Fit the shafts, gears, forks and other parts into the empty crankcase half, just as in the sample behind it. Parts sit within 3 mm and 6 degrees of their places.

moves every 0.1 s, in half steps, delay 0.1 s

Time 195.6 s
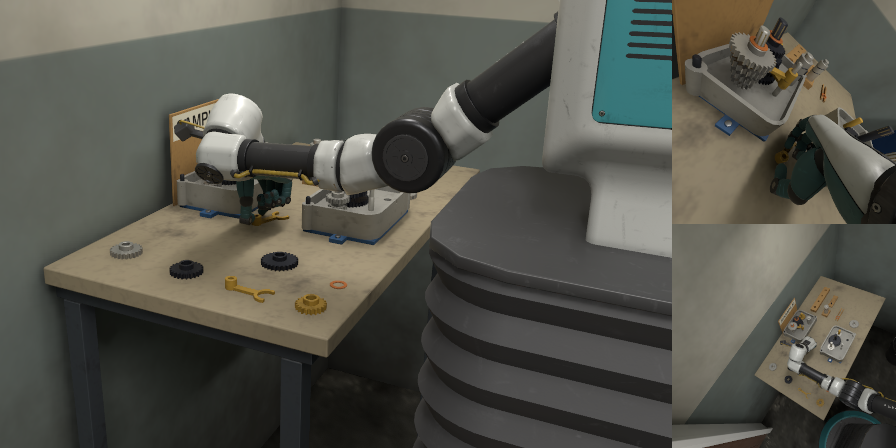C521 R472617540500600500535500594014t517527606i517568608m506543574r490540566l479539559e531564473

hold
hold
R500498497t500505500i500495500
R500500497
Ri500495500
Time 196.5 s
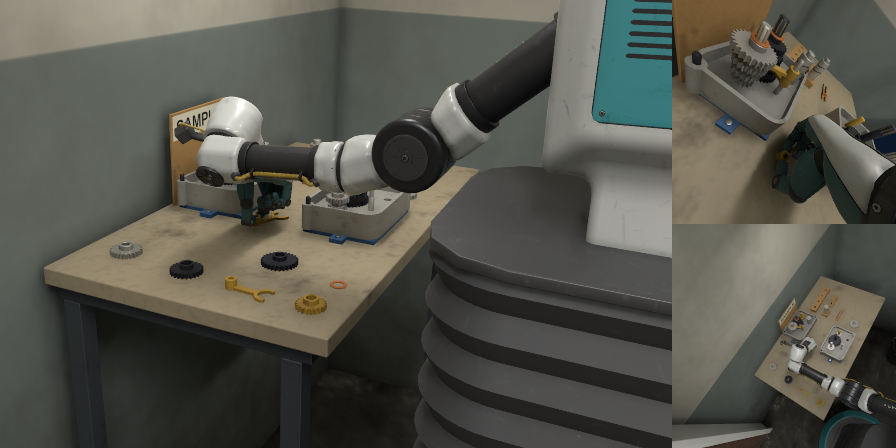C521 R472618540500600500535500594005t517531606i518560608m506543574r490540566l479539559e531564473

R501496499t501506497i501494496m500500499r500500499l500501499
Rt501514493i502488492m500500497r500500497l501500497
Rt502519490i503484490
Rt502517491m500500497r500500497l501501497
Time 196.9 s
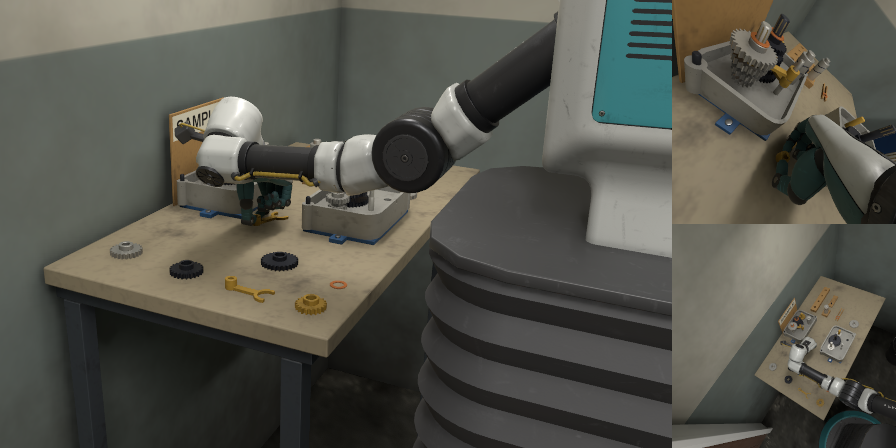C521 R472618540500600500535500594004t518532606i518559607m506544572r490540564l479539558e531564473

Rt502519490i504482490m500500497r500500497l501501497
Ri503482489m500500497
Rm500500497r499500497l500500498
Rm500500497r499500497l500500498
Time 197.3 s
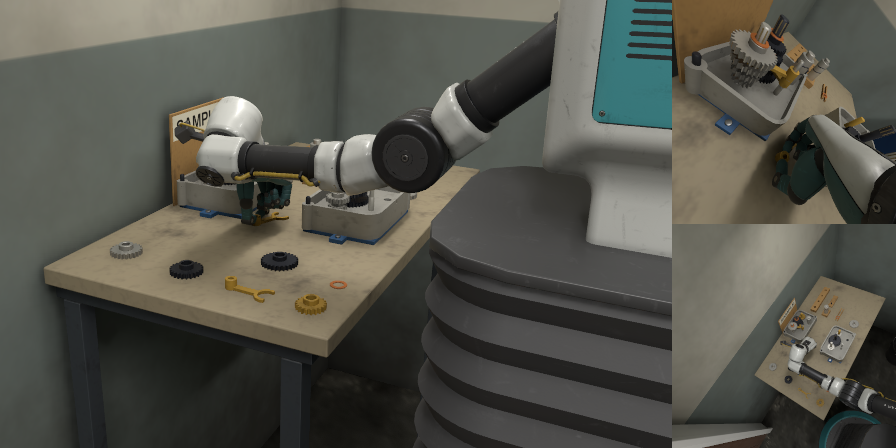C521 R472618540500600500535500594003t518533607i519559608m506544568r490540560l479540554e531564473

R500494497
R500490497m500500497r500501498l500501498
R500478497
R503466497
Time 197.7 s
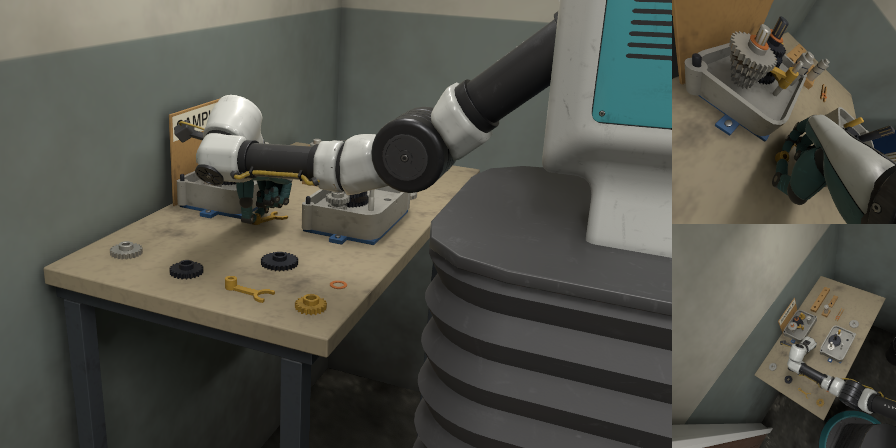C521 R471616540500600500535500594003t518533606i519559608m507544565r490541557l479541552e531564473

R503466497t502518489m500501498r500501499l500501499
hold
hold
Rr500501499
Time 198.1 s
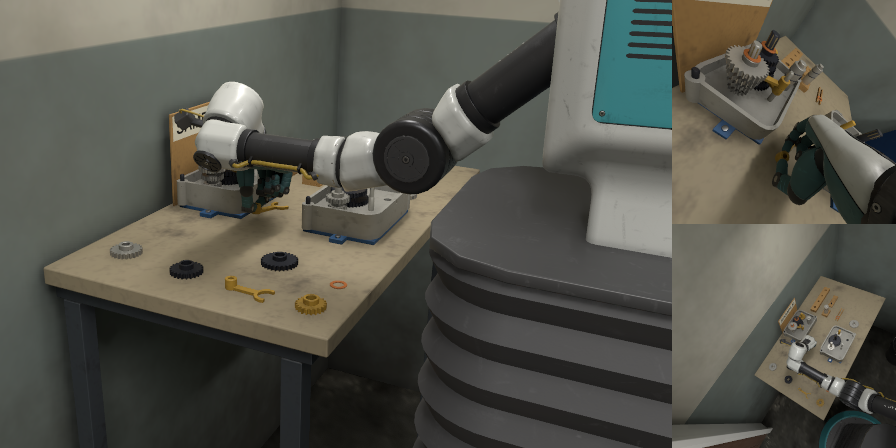C521 R472612540500600500535500594004t518533606i519559608m506545563r490542556l478542551e531564473

hold
R500490497500498500500
R500466494500494500500
R502444490503486500500
R504446486503474500500
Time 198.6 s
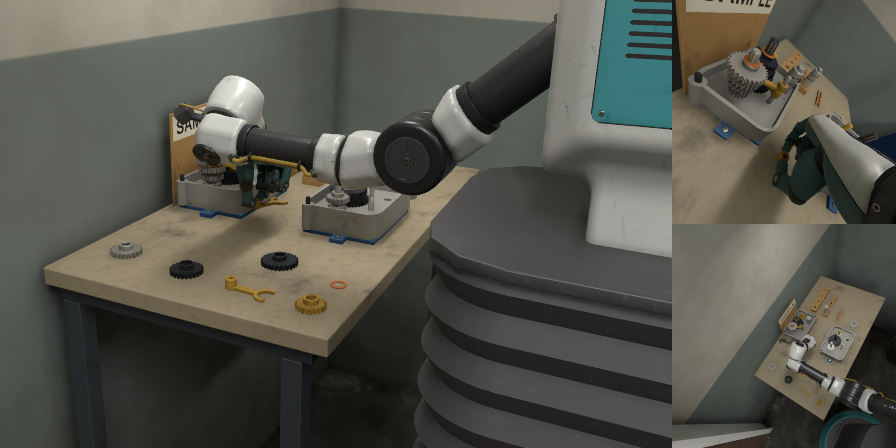C521 R471608540500600500532500595004t518533606i519559608m506545563r490542556l478542551e532564473

R504462483503466500500
R503478482503462500500
R501488480503462500500
R503494479500462500500
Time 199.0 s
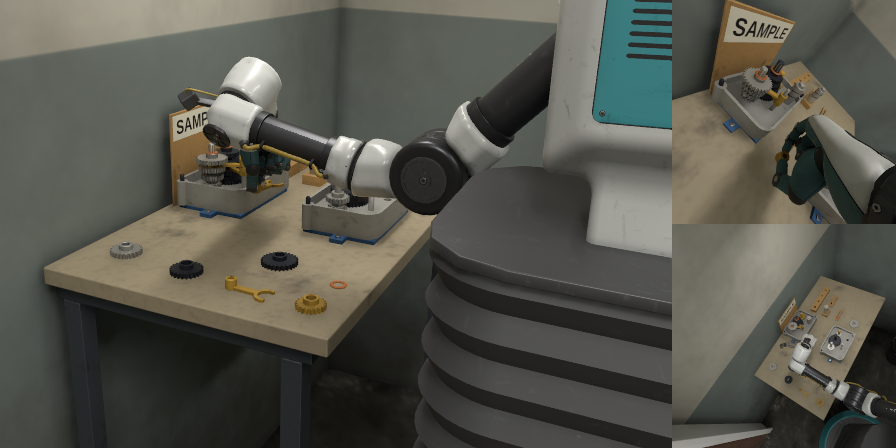C521 R472602537500600502505498600004t518533606i519559608m506545563r490542556l478542551e538571469

R503494479501460501500
R504494480503460500500
R504494480503462500500
R503494482501462501500
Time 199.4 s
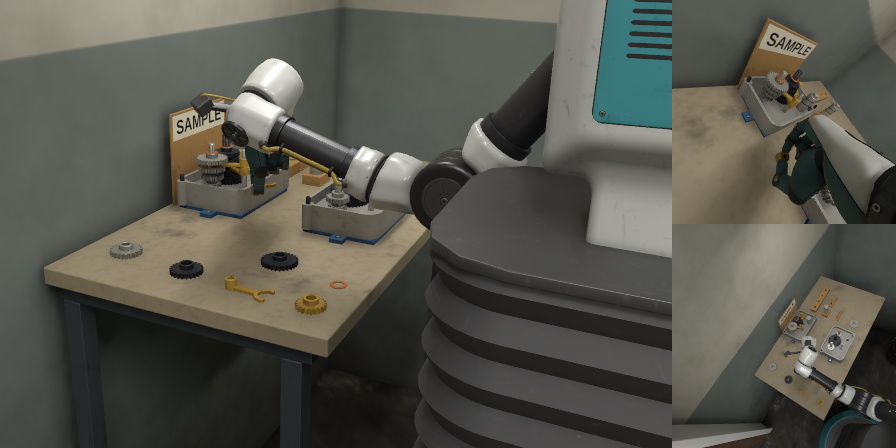C521 R472601533499600503476497597004t518533606i519559608m506545563r490542556l478542551e545576467

R503496482501462501500
R503498482503460500500
R503502482503460500500
R503520482501462501500
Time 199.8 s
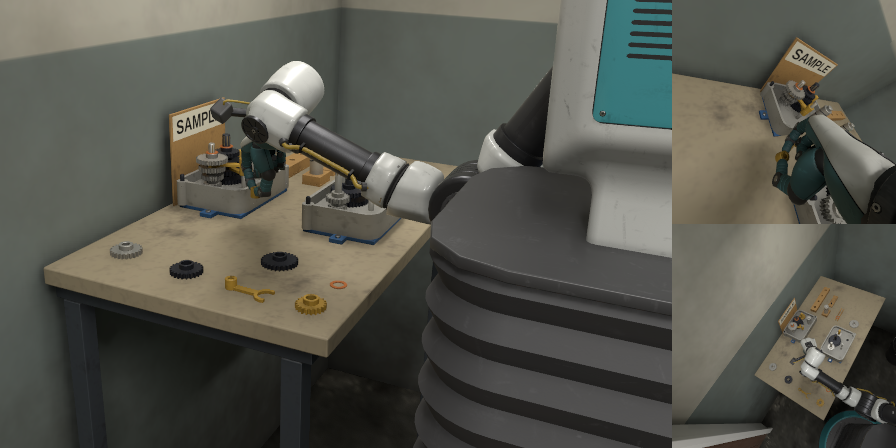C521 R473602529497600504450495586004t518533606i519559608m506545563r490542556l478542551e551579466

R504540483501464501500
R504556486500474500500
R503560492500486500500
R502546496
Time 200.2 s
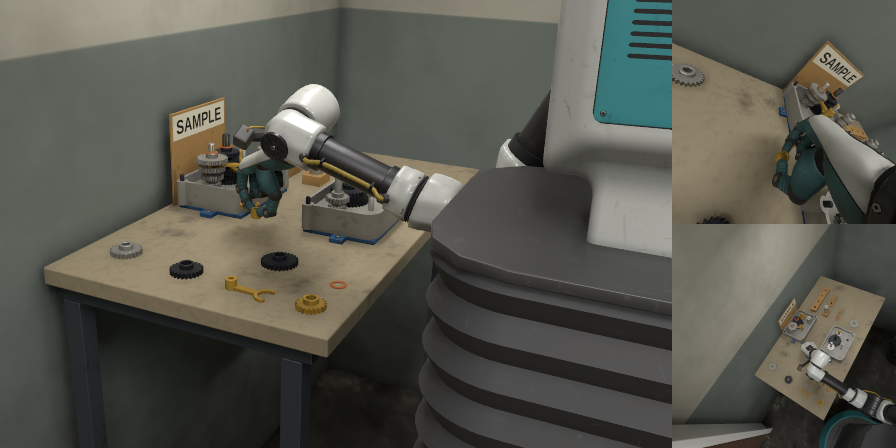C521 R473613527497600504434495575004t518533606i519559608m506545563r490542556l478542551e557582466

R500526497
R499510499
R500506497
hold
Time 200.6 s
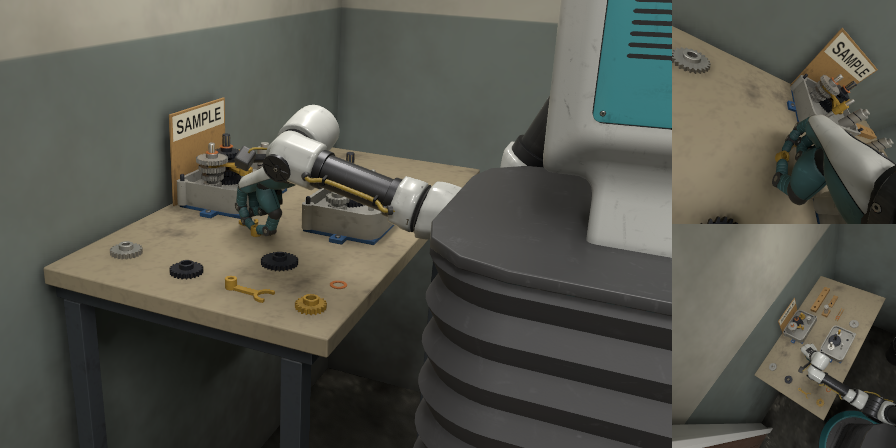C521 R473617527497600504434495575004t518533606i519559608m506545563r490542556l478542551e558583465

hold
R501496499
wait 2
Rt501510495i502490494
Rt500499500i500499500
Rt500498500i499502500
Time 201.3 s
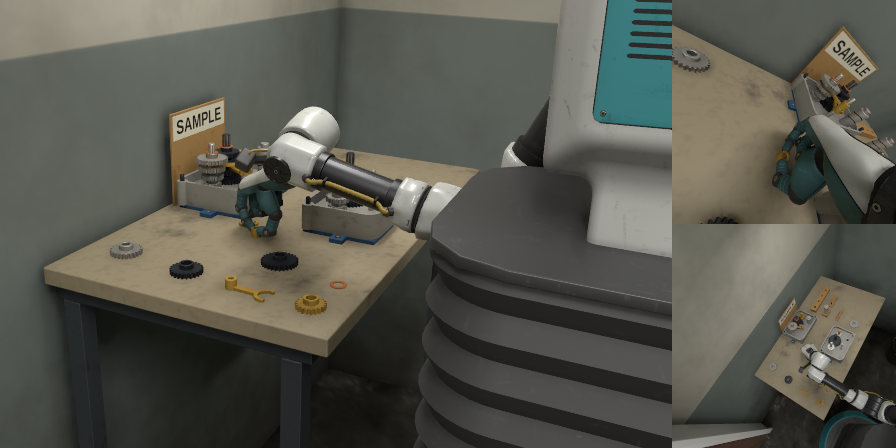C521 R473618527496600504434495575004t518533606i519559608m506545563r490542556l478542551e558583465

Rt500495501i499505500
Rt500492501i499509499m500499503r500499502l500499501
Rt499493501i499508499m500499506r500497503l501497503
Rt499498499i499504499m500500507r500498506l500499504
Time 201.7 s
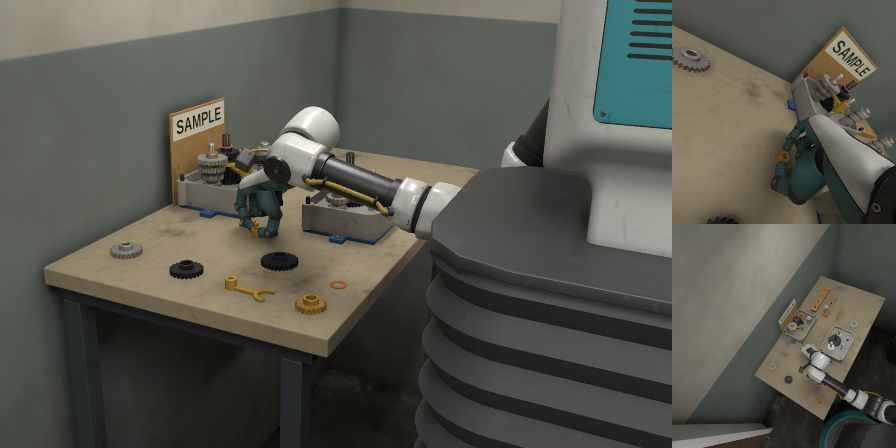C521 R473617527496600504434495575013t518527607i518566608m506544564r490542557l478541551e558583465

Rm500500506l500499503
Rm500500506r500500503l500501504
Rr500500502l501499504
Rr500500502l501499504
